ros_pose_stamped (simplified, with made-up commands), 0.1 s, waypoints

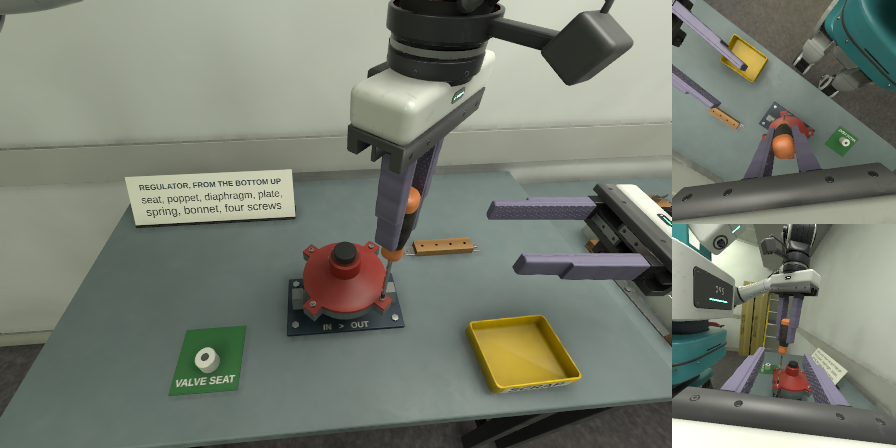R 374 -201 240, 0 100 0, 100 0 0, 70. L 376 -68 251, 1 0 -100, -75 66 0, 29. Base. Head 0 46. Camera 150 0 488, 70 0 -72, 0 -100 0
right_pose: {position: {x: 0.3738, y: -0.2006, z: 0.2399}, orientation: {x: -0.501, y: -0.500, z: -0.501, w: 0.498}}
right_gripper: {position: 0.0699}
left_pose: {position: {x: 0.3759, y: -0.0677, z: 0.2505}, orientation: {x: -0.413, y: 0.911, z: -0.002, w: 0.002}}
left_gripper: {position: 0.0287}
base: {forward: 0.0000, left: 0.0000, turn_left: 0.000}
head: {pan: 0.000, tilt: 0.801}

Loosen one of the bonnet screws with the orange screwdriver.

right_pose: {position: {x: 0.3744, y: -0.2004, z: 0.2403}, orientation: {x: -0.501, y: -0.502, z: -0.500, w: 0.498}}
left_pose: {position: {x: 0.3755, y: -0.0665, z: 0.2475}, orientation: {x: -0.788, y: 0.616, z: 0.000, w: 0.001}}
left_gripper: {position: 0.0001}
base: {forward: 0.0004, left: -0.0001, turn_left: -0.001}
head: {pan: -0.003, tilt: 0.800}
